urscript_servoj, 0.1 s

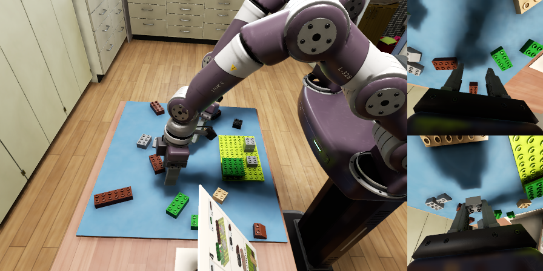R joints -12 22 39 89 68 21 -114, 498 -18 961, 28 40 -87, -88 47 -7, 31. L joints -10 49 -3 95 -10 29 29, 550 122 955, 18 5 -98, -20 98 1, 52. Torso joints 752. Base. Camera 495 541 1495, -5 -72 -69, -100 0 7
servoj([-0.2132, 0.3796, 0.6721, 1.5539, 1.1935, 0.3670, -1.9811]) # right
rq_move(172) # right
servoj([-0.1735, 0.8535, -0.0502, 1.6608, -0.1672, 0.5120, 0.5092]) # left
rq_move(115) # left
set_torso([0.752])
set_base([0.000, 0.000, 0.0000])

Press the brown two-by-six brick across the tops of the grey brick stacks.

servoj([-0.2554, 0.2169, 0.8179, 1.6284, 1.2484, 0.4083, -2.1563]) # right
rq_move(199) # right
servoj([-0.1337, 0.9775, -0.0859, 1.4622, -0.2018, 0.5608, 0.5424]) # left
